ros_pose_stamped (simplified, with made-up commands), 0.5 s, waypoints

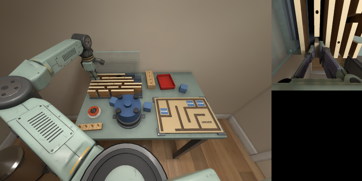R 809 113 60, 0 0 -100, -98 22 0, 11. Base. Head -14 49. Camera 232 -19 542, 64 -16 -75, -24 -97 0
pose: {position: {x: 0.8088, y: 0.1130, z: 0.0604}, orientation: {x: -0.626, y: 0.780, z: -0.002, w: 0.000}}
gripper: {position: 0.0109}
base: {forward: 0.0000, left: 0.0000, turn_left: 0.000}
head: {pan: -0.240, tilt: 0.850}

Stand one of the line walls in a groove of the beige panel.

pose: {position: {x: 0.8051, y: 0.1060, z: 0.1276}, orientation: {x: -0.646, y: 0.763, z: 0.001, w: -0.002}}
gripper: {position: 0.0001}
base: {forward: -0.0002, left: 0.0000, turn_left: 0.000}
head: {pan: -0.239, tilt: 0.850}
